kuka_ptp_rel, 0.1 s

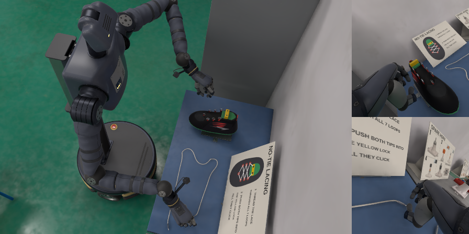R joints 3 28 -1 93 -4 -55 60, 558 -434 20, 30 1 -95, 69 -69 21, 5, tips 18 32 107, 18 61 107, 6 43 74, -10 41 66, -22 39 59. L joints 64 63 -94 124 -1 -37 93, 507 142 166, 31 -34 -89, -88 25 -41, 6, tips 17 -32 107, 18 -62 107, 7 -44 74, -10 -40 66, -22 -39 59. Torso joints 758. Base. Camera 519 -818 1637, -8 48 -87, 97 23 4

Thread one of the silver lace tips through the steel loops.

R: PTP_REL {A1 0.91, A2 0.19, A3 -0.27, A4 -1.52, A5 2.12, A6 -0.34, A7 -0.98}
R: GRIP(5.1)
L: GRIP(5.5)
